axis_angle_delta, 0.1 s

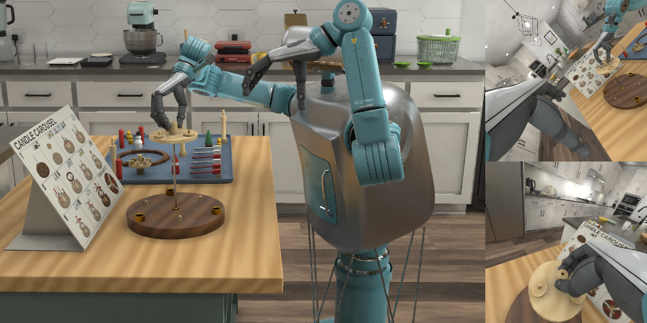R 572 -6 261, -4 43 -90, 99 16 3, 14, tips 16 32 124, 23 61 125, 6 60 125. L 420 316 381, 23 -11 -97, -87 42 -26, 96, tips 15 12 123, 21 -106 124, 4 -106 125. Base. Camera 875 1480 626, -30 -91 -30, -95 31 0

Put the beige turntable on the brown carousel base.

right position: 0.0 0.0 -0.5; rotation: 0.38 0.85 0.35 0.1; gripper: 0.0; thumb: 0.3 1.8 -0.6; index: -0.2 -1.0 -0.3; middle: 0.0 -1.0 -0.5
left position: 0.0 0.0 0.0
base: 0.0 0.0 0.0
